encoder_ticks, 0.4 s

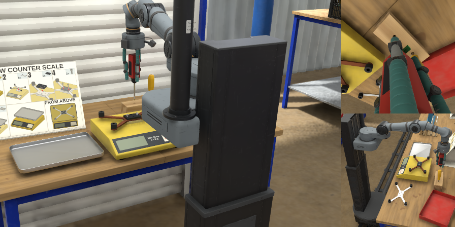R joints 1 5 70 32 -29 93 -124, 728 -58 197, -1 -1 -100, 100 0 -1, 49. Torso joints 869. Base. Camera -965 716 768, 80 -46 -37, -49 -87 3
2058,2104,2850,2413,1721,3111,639,49,869,0,0,2048

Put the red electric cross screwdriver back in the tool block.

2046,2119,2840,2451,1739,3068,660,39,869,0,0,2048
